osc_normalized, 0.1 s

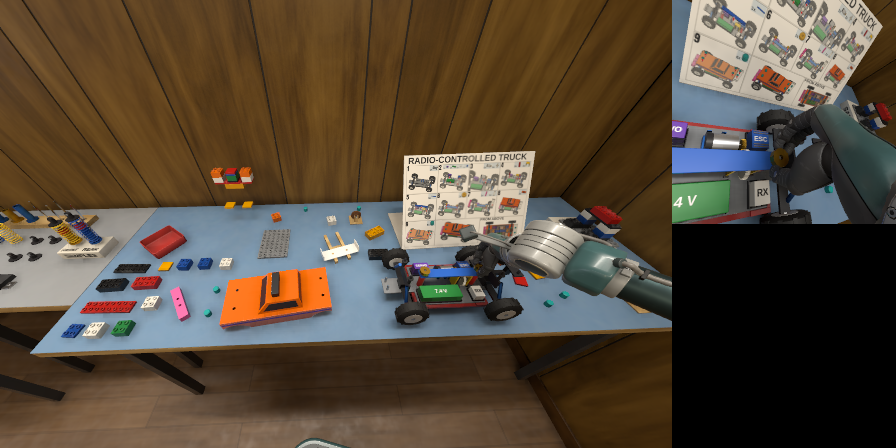R 545 -270 933, 4 -1 -100, 97 -23 4, 19, tips 14 29 125, 24 62 125, 6 63 126, -11 43 56, -22 42 51. Base. Camera 134 13 1393, 72 16 -67, 21 -98 0

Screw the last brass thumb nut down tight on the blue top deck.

[0.002, 0.001, 0.002, -0.006, -0.002, 0.141, 0.55, -0.003, -0.012, 0.003, 0.000, 0.000, 0.000, 0.000, 0.000, 0.000, 0.000, 0.000, 0.000, 0.000, 0.000, 0.000, 0.000, 0.000, 0.000]
